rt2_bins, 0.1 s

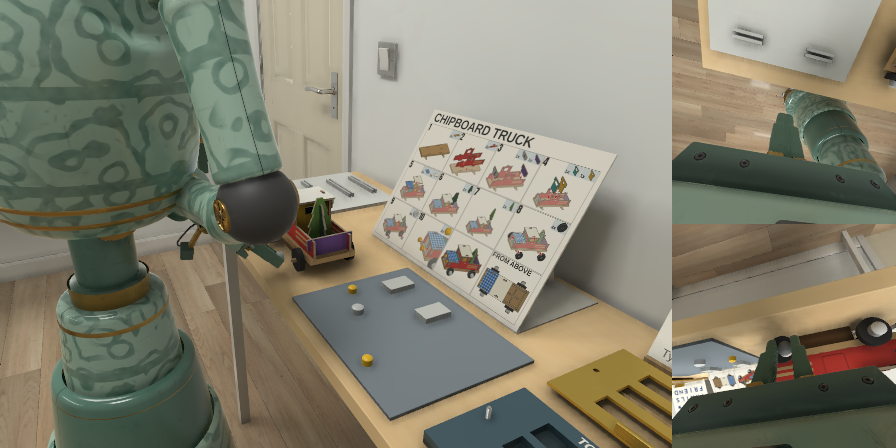R 243 -139 35, 64 -28 -71, 40 92 0, 19. L 334 187 125, 0 1 -100, -39 -92 -1, 0. Base. Camera -312 -755 450, 71 59 -39, 64 -77 0

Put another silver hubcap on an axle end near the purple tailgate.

0 129 126 127 128 128 128 254 128 128 128 128 128 128 254 128 128 128
